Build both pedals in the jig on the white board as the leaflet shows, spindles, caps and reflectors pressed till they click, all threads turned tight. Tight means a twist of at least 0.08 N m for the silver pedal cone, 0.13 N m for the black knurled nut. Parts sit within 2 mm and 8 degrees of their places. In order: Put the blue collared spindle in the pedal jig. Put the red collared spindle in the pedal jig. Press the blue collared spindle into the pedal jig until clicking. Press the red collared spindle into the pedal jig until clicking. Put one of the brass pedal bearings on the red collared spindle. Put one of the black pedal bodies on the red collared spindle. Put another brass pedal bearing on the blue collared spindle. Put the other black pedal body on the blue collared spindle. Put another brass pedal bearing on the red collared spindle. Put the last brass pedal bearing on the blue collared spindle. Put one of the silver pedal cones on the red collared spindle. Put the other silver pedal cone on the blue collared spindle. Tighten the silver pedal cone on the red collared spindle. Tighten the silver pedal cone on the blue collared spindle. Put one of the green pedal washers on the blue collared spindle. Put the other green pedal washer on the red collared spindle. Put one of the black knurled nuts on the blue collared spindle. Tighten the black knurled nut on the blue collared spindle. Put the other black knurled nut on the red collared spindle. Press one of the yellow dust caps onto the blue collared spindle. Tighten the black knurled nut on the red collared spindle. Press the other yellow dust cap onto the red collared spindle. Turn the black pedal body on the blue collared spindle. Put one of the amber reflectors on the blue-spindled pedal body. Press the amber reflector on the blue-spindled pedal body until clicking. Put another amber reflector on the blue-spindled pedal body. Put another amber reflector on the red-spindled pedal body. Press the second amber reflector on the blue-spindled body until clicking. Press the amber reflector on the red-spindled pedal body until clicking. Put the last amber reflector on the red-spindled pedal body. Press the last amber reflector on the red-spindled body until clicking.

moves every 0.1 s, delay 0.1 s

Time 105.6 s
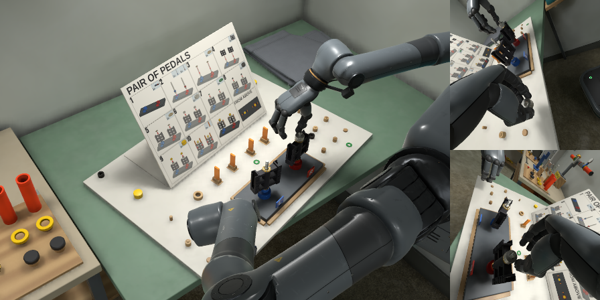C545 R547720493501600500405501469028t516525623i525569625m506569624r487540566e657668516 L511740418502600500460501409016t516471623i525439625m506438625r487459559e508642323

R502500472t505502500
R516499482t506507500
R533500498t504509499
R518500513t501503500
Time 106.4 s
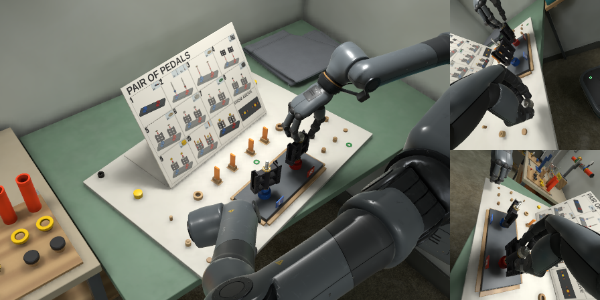C545 R555720492500600500405500469030t517525624i526572625m506571625r487540566e665663515 L511739417502600501460501408016t516471623i525439625m506438625r487459559e508642322

R469500490i499494499 L502499501
R485499480i500499500 L501499500
R509499480
R510500476
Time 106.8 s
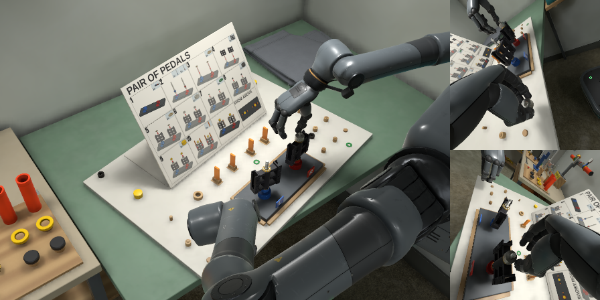C545 R547720493501600500405501469027t516525624i525569625m506569624r487540566e657668516 L511740418502600500460501409016t516471623i525439625m506438625r487459559e508642323

R502500472t505501500 L502499499
R516499482t506507499
R533500498t504508499
R518500513t501503500
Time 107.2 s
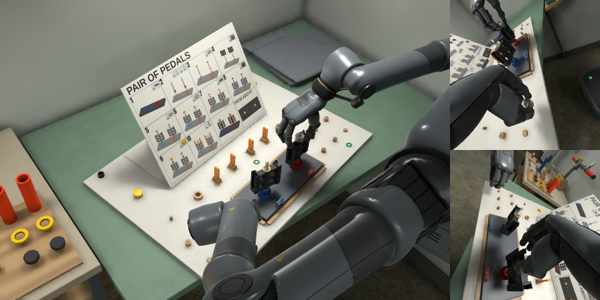C545 R552720485501600501405501470030t517523624i526569625m506569624r487540566e661669514 L511739418501600501460501409016t516471623i525439625m506438625r487459559e508642323

R492500523t499500500
R487500535
R494502536m500495499
R482501515
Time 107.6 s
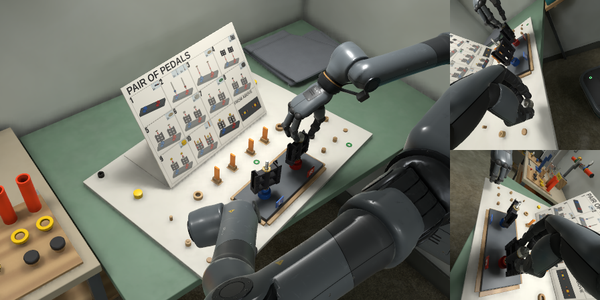C545 R554720492500600500405500469030t517525623i526572625m506571625r487540566e664664515 L511739417502600501460501408016t516471623i525439625m506438625r487459559e508642322

R470500490i499494499
R485499479i500498499
R508499479e506498499
R509500476i500501500e505501498
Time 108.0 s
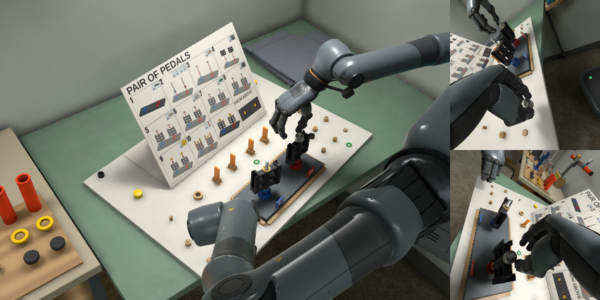C545 R547720493501600500405501469027t516525623i525568624m506569624r487540566e657668516 L511740418502600500460501409016t516471623i525439625m506438625r487459559e508642323

R500500474t505501501 Lt502494499m500503499
R502501492t507507500m500501500
R508501514t505509499
R508501516t502507499
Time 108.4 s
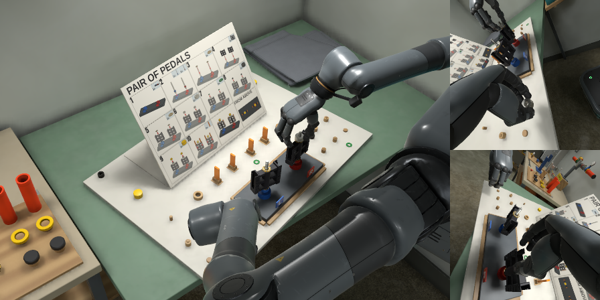C545 R550720486501600501405501470031t517521624i526569624m506569624r487540566e659668515 L512739418501600501460501409016t517471623i525439625m506438625r487459559e508642323

R505500508
Rt499503500
R500500500
Rt498498500
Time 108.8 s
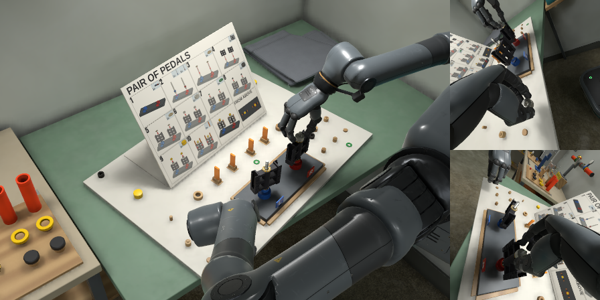C545 R552720491501600500405501470025t519527623i526569624m506569624r487540566e662665515 L511739418502600501460501408016t517471623i525438625m506438625r487459559e508642323

Rt498497500
hold
R500501500
hold
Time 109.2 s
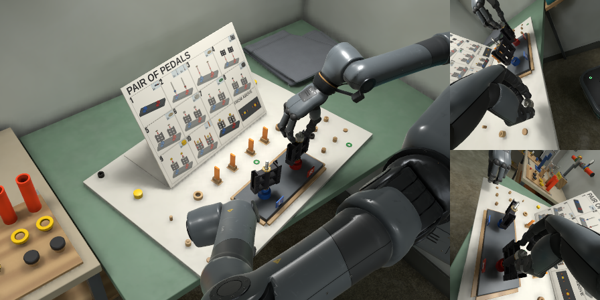C545 R552720490501600500405501469028t517525623i526569624m506569624r487540566e662665515 L511740418502600501460501409016t517471623i525438625m506438625r487459559e508642323

hold
hold
R491499487
R488500477
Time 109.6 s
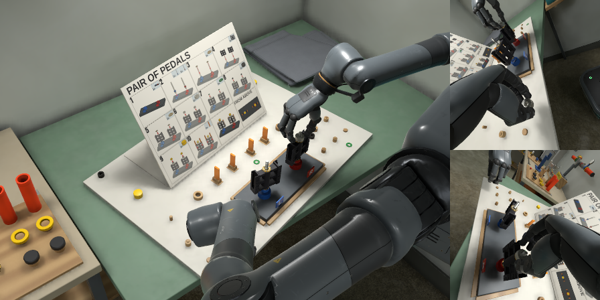C545 R552721490501600500405501470028t517525623i526569624m506569624r487540566e662665515 L511740418502600501460501409016t517471623i525438625m506438625r487459559e508642323

R511500484 Lt500494499
R533500499t501506499
R519499513t500502500
R493499523
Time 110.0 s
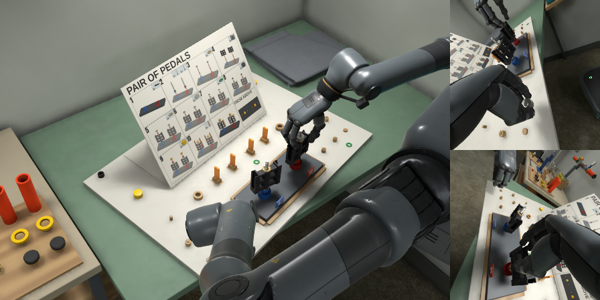C545 R556721485501600501405501470029t517524623i526569624m506569624r487540566e666665514 L511740418502600501460501409016t517471624i525438625m506438625r487459559e508642323

R488501534
R494502535m500495499
R482501515
R469501490i500495500m500499500
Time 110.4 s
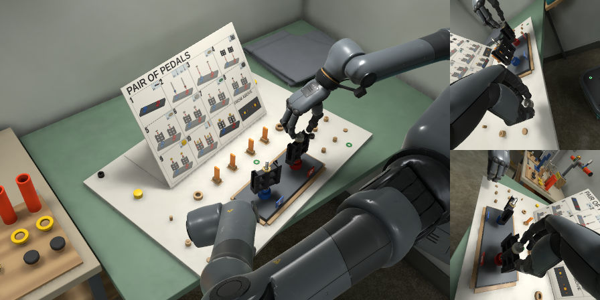C545 R554720496501600500405501469030t517525624i526573625m506570625r487540566e665662515 L511740418502600501460501408016t517471624i525439625m506438625r487459559e508642323

R485499479i500498500
R509499479
R510500476i500501500
R500501474t505501500i500501500
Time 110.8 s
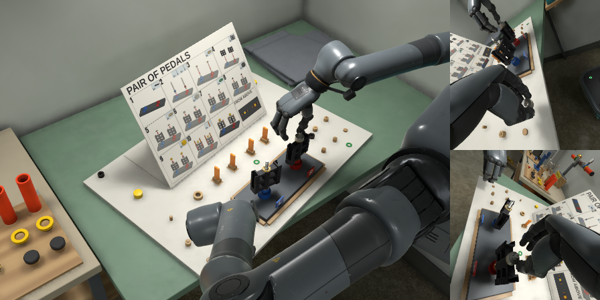C545 R548720492501600501405501470029t512523623i525568625m506569624r487540566e659667516 L511740418502600500460501409016t517471624i525439625m506438625r487459559e508642323

R503502489t509504500
R510504511t510507500
R509503515
R505503509t503502500
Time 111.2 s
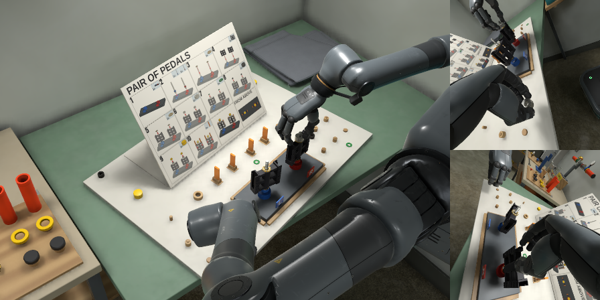C545 R551720488501600501405501469028t518525623i526569625m506569624r487540566e660667515 L511740417502600501460501409016t517471624i525439625m506438625r487459559e508642323

Rt500501500
Rt499501500
Rt497502500i500497500m500497500
Rt497504500i500495500m500495500
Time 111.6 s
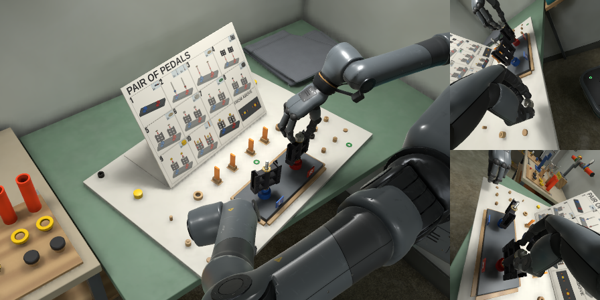C545 R552721491501600500405501469026t521526623i526569625m506569624r487540566e662666515 L511739418502600501460501409016t517471624i525439625m506438625r487459559e508642323

Rt497499500m500495500
Ri500495500m500495500
R500500500i500495500m500495500
Ri500495500m500495500
